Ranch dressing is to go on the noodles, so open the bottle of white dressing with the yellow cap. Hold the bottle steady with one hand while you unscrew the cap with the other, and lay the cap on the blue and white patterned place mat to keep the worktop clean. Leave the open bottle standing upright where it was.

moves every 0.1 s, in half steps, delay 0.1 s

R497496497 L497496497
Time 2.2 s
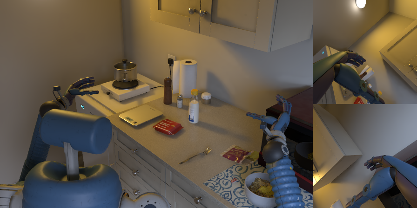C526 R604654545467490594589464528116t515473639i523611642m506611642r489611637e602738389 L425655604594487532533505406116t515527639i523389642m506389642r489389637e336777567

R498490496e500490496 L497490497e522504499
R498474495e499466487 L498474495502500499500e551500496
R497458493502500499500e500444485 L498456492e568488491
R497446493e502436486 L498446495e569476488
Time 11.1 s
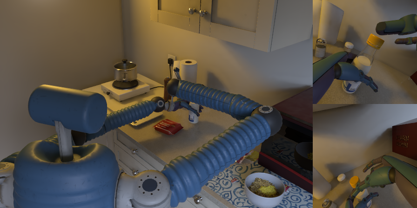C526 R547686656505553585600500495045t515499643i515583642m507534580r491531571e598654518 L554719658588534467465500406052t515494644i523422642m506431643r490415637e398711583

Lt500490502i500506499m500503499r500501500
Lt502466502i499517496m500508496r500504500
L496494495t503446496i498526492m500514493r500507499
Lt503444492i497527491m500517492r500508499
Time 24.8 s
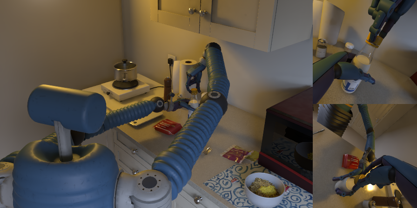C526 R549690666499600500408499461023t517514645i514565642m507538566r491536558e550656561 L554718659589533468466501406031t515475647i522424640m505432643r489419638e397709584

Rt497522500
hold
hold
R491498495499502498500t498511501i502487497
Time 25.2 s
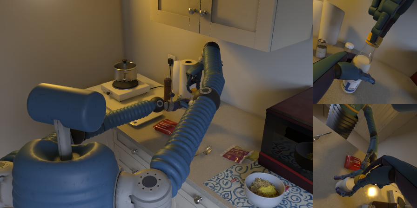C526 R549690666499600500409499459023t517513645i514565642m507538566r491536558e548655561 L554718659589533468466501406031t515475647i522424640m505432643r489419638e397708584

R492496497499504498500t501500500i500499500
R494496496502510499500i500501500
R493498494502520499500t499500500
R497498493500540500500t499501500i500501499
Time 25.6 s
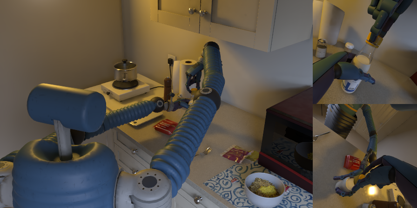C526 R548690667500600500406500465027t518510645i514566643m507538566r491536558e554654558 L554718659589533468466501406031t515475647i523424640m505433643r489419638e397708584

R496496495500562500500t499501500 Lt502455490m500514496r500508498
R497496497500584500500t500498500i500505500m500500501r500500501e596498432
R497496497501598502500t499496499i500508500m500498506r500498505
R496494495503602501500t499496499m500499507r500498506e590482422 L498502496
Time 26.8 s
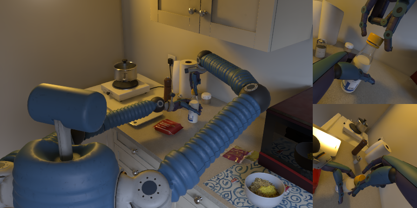C526 R548690666499600499499501600035t515505643i515575642m506536578r491531570e584629524 L554719658588534468465501406031t514475647i523424640m506432643r490419638e397708584

R497494499501576497500t500503500e468478521 L498502496
R499496498501570497500e483518530
R500498500501554497500e490534531
R500496500
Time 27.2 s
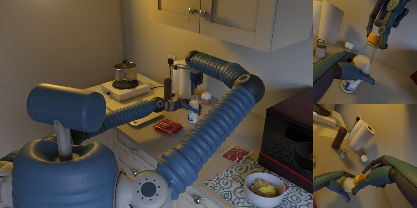C526 R548690666499600501547500588033t516508644i515575642m506536578r491531570e580628528 L554719658589534468465501406031t514475647i523424640m506432643r490419638e397708584

R499494498499508498500m500499501 L498502496
hold
Lt505455491i498526496
Rt499503500i500497500m500498502
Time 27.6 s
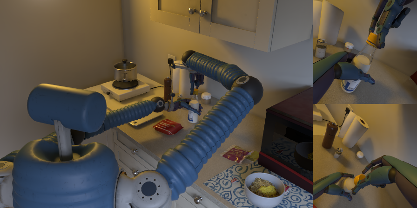C526 R548690666500600500550500586032t516508644i515575642m506536579r491531570e580629528 L554719658588534468466501406029t514473647i523425640m506432643r490419638e397708584

R497498499t499505500i500496500
Rt499505500i500496500 Lt504458489
Rt499500500i500496500
Ri500496500
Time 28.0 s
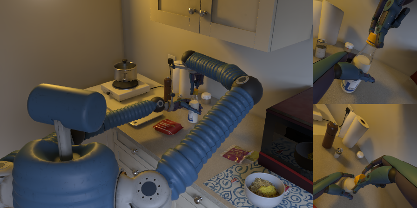C526 R548690666500600500550500586027t516511644i515570642m506535579r491531570e580629528 L554719658588534468465501406029t515473647i523424640m506432643r490419637e397708584

Rt499499500i500496500 Lt503456490
Ri500496500
Rt499500500i500496500
Rt499508501i500494498m500499500r500500499
Rt500519502i501486495m500500496r500501497
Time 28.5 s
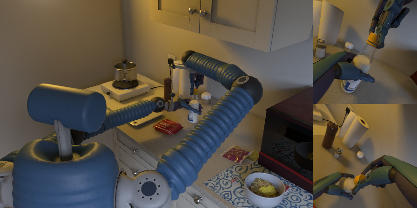C526 R548690666500600500550500586026t516509644i515565642m506535579r491531570e580629529 L554719658588534468465501406027t515471648i523425640m506432643r490419637e397708584

Rt500527501i502479492r500500496
Ri502479492m501500496r500500496
Rt500524500i502477491m501500496r500501496 L497502497
R499500498r500501496
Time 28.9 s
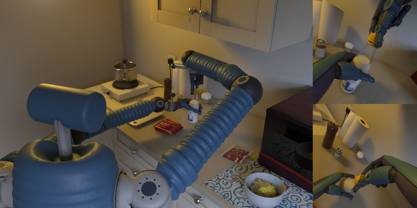C526 R548690666500600500550500587021t516514645i514565641m506536576r491532565e580629528 L554719658588534468465501406027t515471648i523425640m506432643r490419637e397708584

Rt500522500m500500496r500501497
Ri504477492m500500496r500501497
R499500498500486500500m500500496r500501497
R499498498500456500500
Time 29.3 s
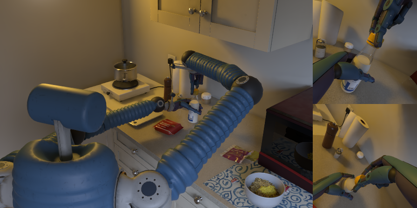C526 R548690666500600500549500587022t516514645i515565642m506536573r491533561e580629528 L554719658588534468465501406027t515471648i523424640m506432643r490419637e397708584

R499498498500432500500t499522501m500500496r500501498
R501500497500422500500e533554491
R499498498500418500500m501500496r500502499
R497498499499418503500
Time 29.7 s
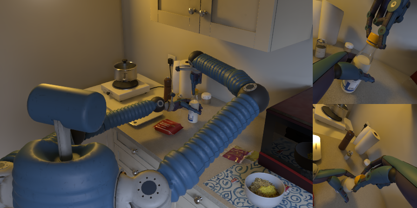C526 R548690666501600500502500600021t516514645i516564642m506536570r491535558e588639525 L554719658588534468465501406027t516471648i523424640m506432643r490419637e397708584

R497498499499418503500m500501497e505564522
R500498500501416502500
R498498501501412502500
R498498501498410501500e458552563 L498502495
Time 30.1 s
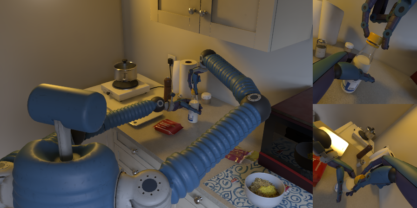C526 R548690666501600501444500583022t516514645i516564642m506537567r491536558e588651530 L554719659588534467465500406027t516471648i523424640m506432643r490419637e397708584

R497498499498404501500
R496496500498396501500e412534591
R496498500498392501500
R494498501500394500500
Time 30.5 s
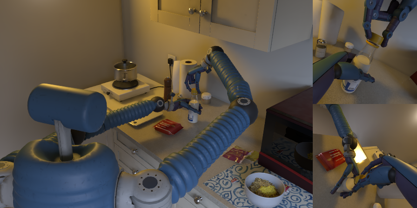C526 R548689666500600501401500514022t516514646i517564642m506538567r491536558e573657546 L554718659588533467465500406027t516471648i523424640m506433643r490419637e397708584

R493500499498416501500e366504592
R494498496497444499500
R496498495498460496500
R496500495499468498500e400492550 L503502492
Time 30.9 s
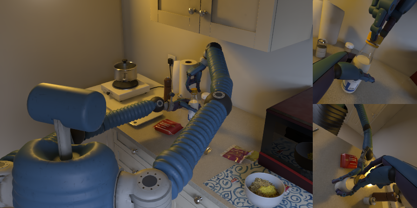C526 R549690666499600501405499467021t516515646i517564642m506538567r491536558e555656558 L554718659589533467465500406027t516471648i523424640m506433643r490419638e397708583

R492492497497480499500e414484539 Le516506497
R493482499t500522499i500479492e438488528
Rt500521500i501478492e460492518 Li497529493m499516493e518500492
L501504493e514510498
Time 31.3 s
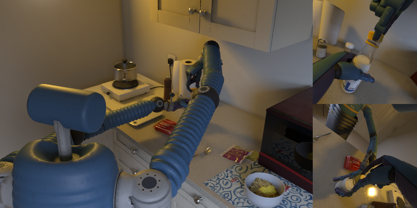C526 R548687667499600500409499459022t516515645i515565642m506538567r491536558e547651561 L554718659589533468465500406027t514471648i523425640m505433642r489419637e398707582

Re475518513 Le508516503
R495504494e478512510 Lt504458489i498526494
Rt501521499i501480493e485498505 L498502496
R497498493502500499500 Le512510497
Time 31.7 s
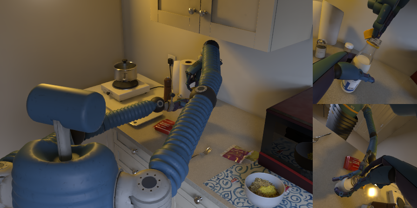C526 R548688667500600499409499459016t515518645i516559641m506538567r491536558e546652562 L554719659588534468465501406030t515475647i523427638m506433641r490419637e398707583

Re483510510 Li497524496m500514495r500507499
Rt501520500i502486495m501499499
Rt501520499i500496500m501498500 Li497525495m499516494r500508499
Rt501520499i500496500
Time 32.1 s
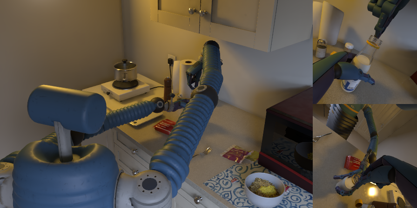C526 R548688667500600500409500459001t515525645i517542635m507539566r491536558e546652562 L554719658589534469466502406031t513476647i523426639m506433641r490418638e396708584

Rt501522498i500494498
R494494492t502523498i501493497m500497500
Rt502525498i502492497
Rt501523498i501493498m500498499r499500499
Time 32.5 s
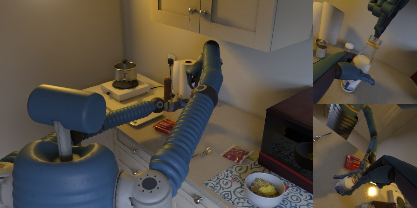C526 R549688667500600500409500459000t515526645i517540636m506539566r491536558e546651562 L554719658589533469466502406031t513476647i524427639m506433641r490418638e396708584

R495498494t501513499i499500501m501500498r499501497 L497496497500500500500
Rt501503499i498508503m500501497
Rt501500499i499509503m500497500r500500501
Rm500495503r501498504
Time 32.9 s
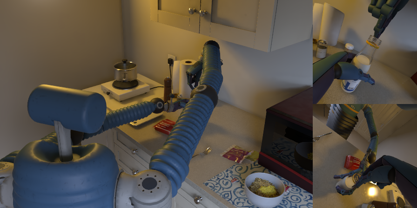C526 R549689667500600500409500459003t515525645i516545639m506541565r490537556e546652562 L554719658589533469466503406031t514476647i523427639m506433641r490419638e395708584

Rt500502500m500495504r501498505
R497490493500502500500m500497504r500498504
R497480493502508499500i499504501m500498504r500498505
R495474494502516499500i499506502m500498509r500498508
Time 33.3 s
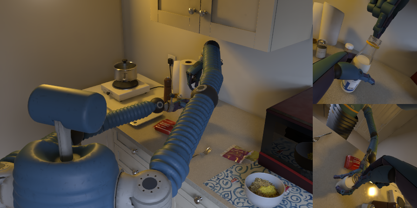C526 R549688667500600500408500460005t516524645i516550640m506537568r491534561e547651561 L554719658589533469466503406031t514476647i523426639m506433641r490419638e396708584

R498474490500526500500t499502500i500506502m500499506r500498508
R494482492500538500500i500504501
R498490495500550500500m501500503
R498494495501562502500
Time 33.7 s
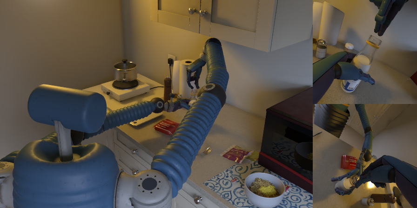C526 R549684666501600500402501482006t516526645i515557642m506536573r491531570e560647553 L554719658589533469466503406031t514476647i523426639m506433641r490419638e396708584

R497496497503574501500
R498494496503582501500m500500503
R497494497503586501500
R497496497503588501500e555472438
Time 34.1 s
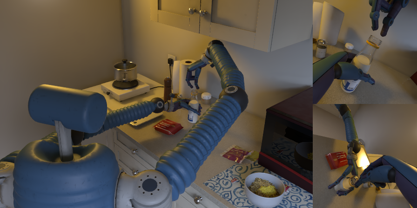C526 R549684666501600499411501545006t517526645i515557642m506536574r491531570e578643538 L554719658589533469466502406031t514476647i523426639m506433641r490419638e395708584

R495496498503586501500
R497494497503580501500m500500503e519452456 Lt503453490m500515495r500508498
R497496497503568501500
R499494498502550499500
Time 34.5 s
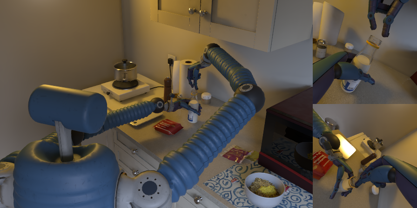C526 R548684666500600499445501584006t517526645i515557642m506536574r491531570e583632526 L554718658589533469466502406029t514473647i523427639m506433641r490419638e396708584

R499496498502524499500t498500499m500500503
Lt504457490m500516494r500509498
Rm500500503
R497496497500500500500m500500504
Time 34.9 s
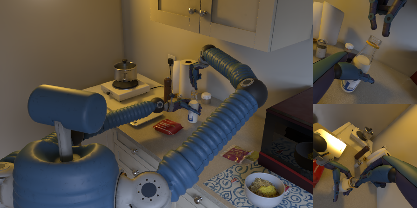C526 R549684666500600500460500591005t516527644i515558642m506536575r491531570e583630525 L554718658589533469466502406027t513472647i523427639m506433641r490419637e396708584

R497496497
R496496502500502500500 Lt502474496i498516498m500510497r500505499
R495496509500504500500m500500503 L498492496t500496500i500503500m500502500r500501500e514498496
R492496521503506501500 Lt500500501i500499500m500500501r500499500e513494499
